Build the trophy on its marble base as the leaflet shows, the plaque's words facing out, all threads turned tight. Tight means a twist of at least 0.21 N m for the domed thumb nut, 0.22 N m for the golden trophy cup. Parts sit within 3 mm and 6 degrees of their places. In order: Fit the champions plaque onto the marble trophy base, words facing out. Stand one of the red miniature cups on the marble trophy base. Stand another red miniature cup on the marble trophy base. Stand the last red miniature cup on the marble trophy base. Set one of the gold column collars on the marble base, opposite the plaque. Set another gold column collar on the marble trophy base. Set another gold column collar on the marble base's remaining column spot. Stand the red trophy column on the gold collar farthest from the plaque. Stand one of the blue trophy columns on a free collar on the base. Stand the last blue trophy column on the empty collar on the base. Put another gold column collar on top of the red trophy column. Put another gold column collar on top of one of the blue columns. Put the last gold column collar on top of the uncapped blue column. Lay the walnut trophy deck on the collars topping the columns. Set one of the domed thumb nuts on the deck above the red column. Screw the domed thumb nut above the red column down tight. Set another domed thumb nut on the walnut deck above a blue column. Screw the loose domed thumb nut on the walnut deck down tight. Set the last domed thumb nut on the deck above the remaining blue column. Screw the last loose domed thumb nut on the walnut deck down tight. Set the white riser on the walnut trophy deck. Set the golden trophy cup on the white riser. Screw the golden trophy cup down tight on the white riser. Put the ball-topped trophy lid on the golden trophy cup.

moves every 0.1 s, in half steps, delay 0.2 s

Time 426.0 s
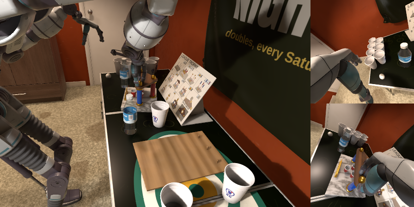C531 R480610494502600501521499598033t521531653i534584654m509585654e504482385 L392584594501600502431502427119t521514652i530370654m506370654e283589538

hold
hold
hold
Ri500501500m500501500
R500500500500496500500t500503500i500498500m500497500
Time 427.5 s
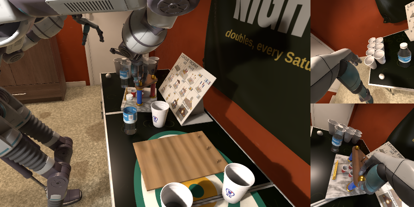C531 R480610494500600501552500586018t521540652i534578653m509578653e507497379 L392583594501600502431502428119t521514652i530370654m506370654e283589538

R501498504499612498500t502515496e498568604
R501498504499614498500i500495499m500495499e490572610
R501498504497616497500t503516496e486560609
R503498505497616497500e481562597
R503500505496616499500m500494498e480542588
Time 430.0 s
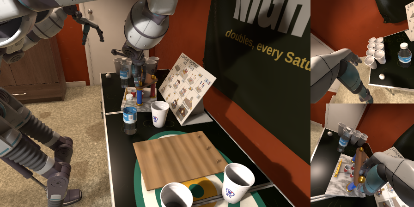C531 R480610494501600500521500598033t521531654i534584655m509585655e504482385 L392584594501600502431502427119t521514652i530370654m506370654e283589538

hold
R501500498499500502500
hold
hold
R499500502500496500500t500504500i500497500m500497500
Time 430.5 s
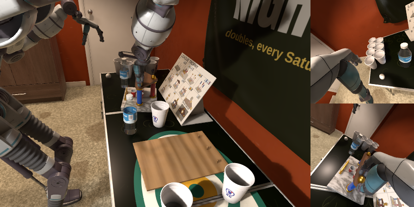C531 R480609494500600501498499600033t521531654i534584655m509585655e503476388 L392584595501600502431502427119t521514652i530370654m506370654e283589539

R500500500500494500500t500507500i500494500m500494500
R501500498500498500500i500494500m500491500
R499502498500510500500t500506500i500494500m500494500
R498502499500540500500t500505500i500494500m500494500e516564448
R498502501500568500500t501504499i500498499m500498499e521600437
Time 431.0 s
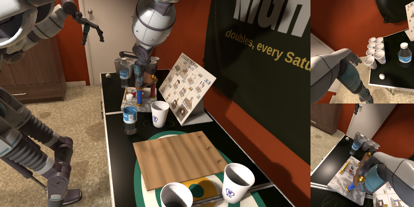C531 R481609494500600501496499600023t521536654i534579655m509580655e502475389 L392584595501600502431502427119t521514652i530370654m506370654e283589539

R498500499500584500500t502510496i499497498m500495497
R498504499500592500500t503517494i498494497m499493496e515612486
R499498502501596498500t502517495i498492498e509588526
R499498504501602498500t501515496m499491497e506572562
R499498504501608498500m500492497e503570589
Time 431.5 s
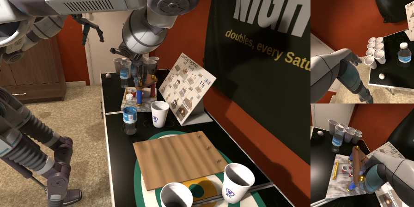C531 R480610494499600501551500586017t522540653i534577654m509577654e507497379 L392584594501600502431502427119t521514652i530370654m506370654e283589538

R501498502499614498500t501516495e498570604
R501498502499616498500m500493497e490572610
R501498504497616497500e486558609
R501498502497616497500e482560595
R501500502496616499500e480544586
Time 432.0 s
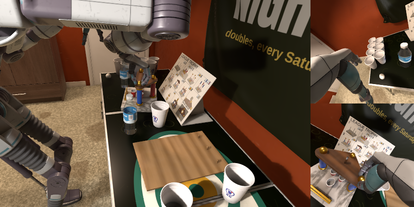C531 R480610494500600502600500505016t521539653i534576655m509576654e507516399 L392584595501600502431502427119t521514652i530370654m506370654e283589538

R501498502496614499500t502514496i499494498m500494498e482496582
R501498502496582499500t501506499i500497499m500498499
R499498502498540499500t500499500i500501500m500501500e492534514
hold
R501500498500494500500i499501500
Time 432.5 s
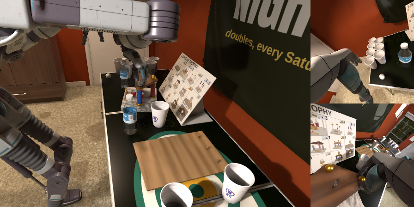C531 R480610495501600499562499422017t520539653i534576655m509577655e502523418 L392584595501600502431502427119t521514652i530370654m506370654e283589538

R500498500498456499500t500499500m500501500e506460495
R500500500498416499500t500498500i500502500m500502500e512430481
R499498498501392498500t500494500i500507500m500507500e516416461
R499500496502386501500t500493500m500507499e518418441
R499498496502384501500t500495500m500505500
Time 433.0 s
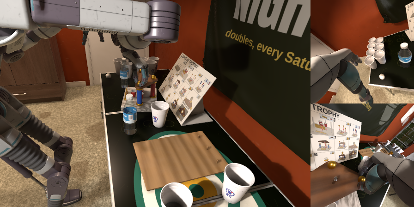C531 R480610495501600499580498440022t521536653i533578655m509580655e503520416 L392584595501600502431502427119t521514652i530370654m506370654e283589538

R499498496502384501500t501499500i500501500e511428409
R499498498502384501500m500499500e507428400
R501498498501384502500e501430398
R499500496501390502500e497440405
R503496497503396503500e491436426
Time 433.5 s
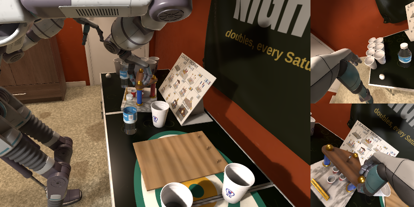C531 R480610494502600500592498539034t521531653i533585655m509586654e507500398 L392583595501600502431502428119t521514652i530370654m506370654e283589538

R502498499503400503500
R502498499501402504500e486432485
R502500499501412504500e485432514
R505496504503448503500
R501500502501482502500
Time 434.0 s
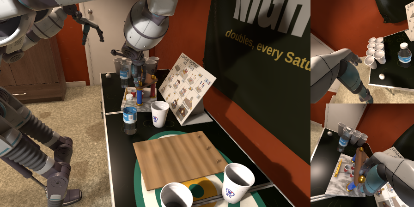C531 R480610493501600500521500598033t522531653i533584655m509585654e504483384 L392584594501600502431502427119t521514652i530370654m506370654e283589538

hold
hold
hold
Ri500499500
R503500503500496500500t500503500i500496500m500497500
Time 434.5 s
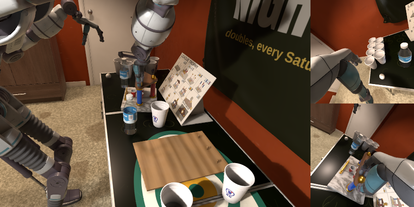C531 R480609494500600501498499600033t522531653i533584655m509585654e503476387 L392584595501600502431502427119t521514652i530370654m506370654e283588538

R505500504500494500500t500507500i500492500m500493500
R503500503500498500500t500510500i500495500m500490500
R499502502499510502500t500509500i500494500m500496500
R498502501500540500500t500498500i500495500m500496500e516560455
R498502501500568500500t500503499i500497500m500500499
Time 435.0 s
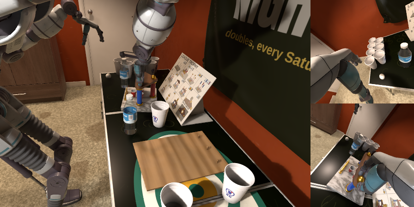C531 R481609494500600501496499600022t522536653i534578655m509579654e502475389 L392584595501600502431502427119t521514652i530370654m506370654e283588538

R498502499502584501500t502512496i499496498m500496498e519614449
R502496501502592499500t502519495i499492497m500492497
R499498504501596498500t502519495i498490497e509590526
R499500504499602498500e508574565
R498500506499608498500e503566593
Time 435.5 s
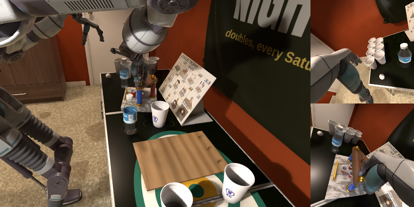C531 R481610494500600501551499586018t521537653i534576655m509575653e507496379 L392583594501600502431502428119t521514652i530370654m506370654e283589538

R498500506499614498500e498570604
R500500506499616498500e491570608
R500500506499616498500e485560606
R500500506499616498500e482562595
R500500506496616499500e480544586
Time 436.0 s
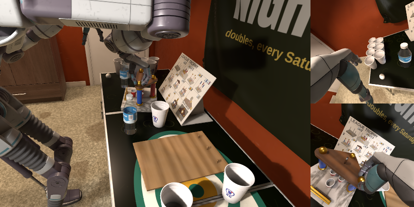C531 R481610494500600501600500506017t519537653i533575655m509574654e507515399 L392583594501600502431502427119t521514652i530370654m506370654e283589538

R502500507496614499500t504516496i499493498m500494498e483494585
R500500506498582499500t502507499i500497499m500497499
R500500506498542499500t500499500i500499500m500499500e492540514
R503500505498510499500i500500499m500499499
R503502503500494500500t501498500i499500499m500499499
